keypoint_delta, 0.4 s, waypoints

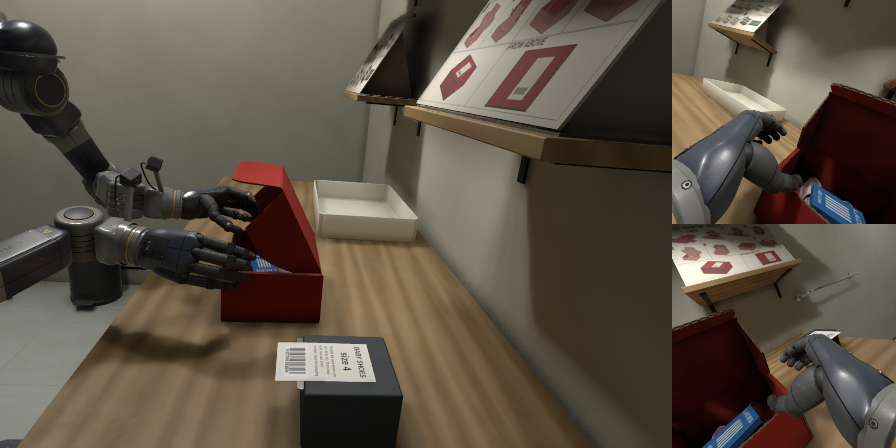R -135 277 654, 80 37 46, 58 -32 -75, 54, tips 15 12 124, 21 81 125, 4 81 125, -12 82 121, -28 84 109. L -158 278 871, 88 38 -28, -40 32 -86, 66, tips 15 -6 124, 21 -87 125, 4 -87 125, -12 -88 121, -27 -87 110. Base. Camera 1193, 3 30 95, 100 -9 0

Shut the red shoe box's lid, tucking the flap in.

R528450465430571480450589505t500500500i500500500m500499500r500500500l500500500 L520449541420573498460589489t500500500i500500500m500500500r499500500l499497499 B500500500
